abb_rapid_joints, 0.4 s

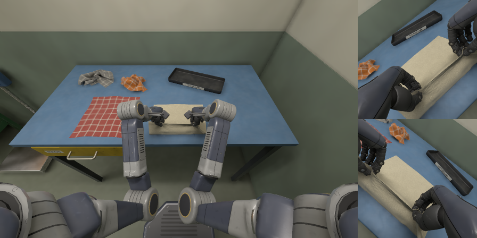R joints -60 36 64 104 -14 -88 -21, 494 -74 923, -7 14 -99, 98 21 -4, 0, tips 16 47 121, 21 58 125, 5 55 123, -12 53 122, -28 55 109. L joints -43 26 41 104 -3 -91 -11, 494 88 923, -7 -14 -99, -97 22 4, 0, tips 15 -45 122, 21 -56 126, 4 -54 124, -13 -50 121, -28 -52 110. Torso joints 610. Base. Head 0 52. Camera 108 0 1464, 61 0 -79, 0 -100 0
T_ROB_R: MoveAbsJ [-59.7,36.3,63.7,103.5,-13.8,-87.7,-20.9], vmax, fine, tool0;
T_ROB_R: g_MoveTo 0.0;
T_ROB_R: Set_thumb [15.9,46.7,121.1];
T_ROB_R: Set_index [21.0,57.8,125.0];
T_ROB_R: Set_middle [4.6,54.9,123.5];
T_ROB_R: Set_ring [-12.0,52.5,121.9];
T_ROB_R: Set_little [-28.0,55.0,109.2];
T_ROB_L: MoveAbsJ [-42.7,26.2,41.5,103.8,-2.6,-90.8,-11.4], vmax, fine, tool0;
T_ROB_L: g_MoveTo 0.0;
T_ROB_L: Set_thumb [14.7,-45.4,121.8];
T_ROB_L: Set_index [20.8,-55.6,125.6];
T_ROB_L: Set_middle [4.3,-54.0,124.3];
T_ROB_L: Set_ring [-13.0,-50.4,121.5];
T_ROB_L: Set_little [-27.8,-52.2,109.5];
Set_torso [609.9];
Set_base [0.0,0.0,0.0];
Set_head [0.0,52.0];

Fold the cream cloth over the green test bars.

T_ROB_R: MoveAbsJ [-53.0,41.6,60.5,95.9,-18.1,-92.6,-22.7], vmax, fine, tool0;
T_ROB_R: Set_thumb [17.1,57.4,116.0];
T_ROB_R: Set_index [20.3,47.4,121.2];
T_ROB_R: Set_middle [4.3,53.1,122.7];
T_ROB_R: Set_ring [-12.0,52.9,121.9];
T_ROB_R: Set_little [-27.9,54.9,109.2];
T_ROB_L: MoveAbsJ [-38.3,32.6,40.1,95.9,-5.4,-96.4,-13.8], vmax, fine, tool0;
T_ROB_L: Set_thumb [16.8,-58.9,115.8];
T_ROB_L: Set_index [19.9,-43.2,120.6];
T_ROB_L: Set_middle [4.8,-50.7,123.0];
T_ROB_L: Set_ring [-13.0,-50.3,121.5];
T_ROB_L: Set_little [-27.8,-52.1,109.5];
Set_base [0.0,0.1,0.0];
